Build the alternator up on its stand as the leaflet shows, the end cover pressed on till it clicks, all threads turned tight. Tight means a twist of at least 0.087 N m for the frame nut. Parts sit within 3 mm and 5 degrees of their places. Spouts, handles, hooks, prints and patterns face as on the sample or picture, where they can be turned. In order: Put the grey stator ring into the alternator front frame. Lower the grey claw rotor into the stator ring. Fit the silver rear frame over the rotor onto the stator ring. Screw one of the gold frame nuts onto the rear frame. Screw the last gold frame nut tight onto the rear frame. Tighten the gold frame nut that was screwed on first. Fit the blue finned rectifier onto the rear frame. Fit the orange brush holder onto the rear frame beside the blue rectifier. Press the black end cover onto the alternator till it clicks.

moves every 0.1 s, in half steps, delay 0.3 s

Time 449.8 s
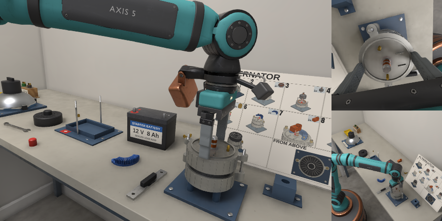C517 R528552354500600500448500414096

R498494500
R498496500502500500512
hold
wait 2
R496494501
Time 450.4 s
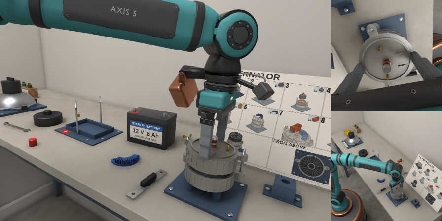C517 R528552354500600500448500414108

R496478501
R496454499
R496422499
R493400505
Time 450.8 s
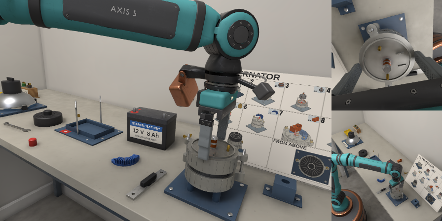C517 R528551354499600501448501414108

R473400523
R448416547500500500460
R423450570500498500460
R410480584500498500460
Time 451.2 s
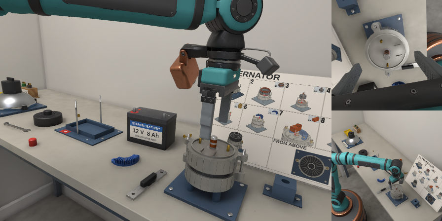C517 R527536355500600501448501414108

R405502589500500500460
R402508591500500500468
R402510593
R402510593
